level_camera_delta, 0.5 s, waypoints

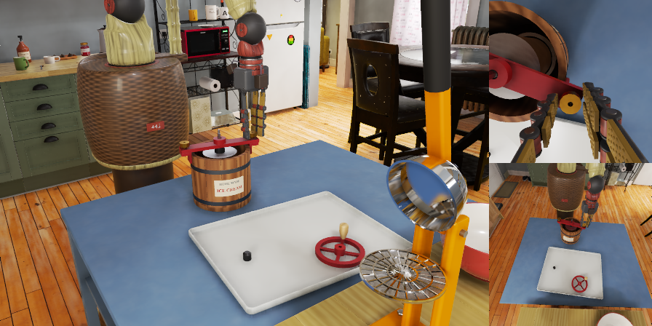R 11 387 1173, -1 100 -1, 72 1 70, 32. Base. Camera 1435, -1 38 92, 100 3 0

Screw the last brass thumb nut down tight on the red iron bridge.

R500499500501378501500
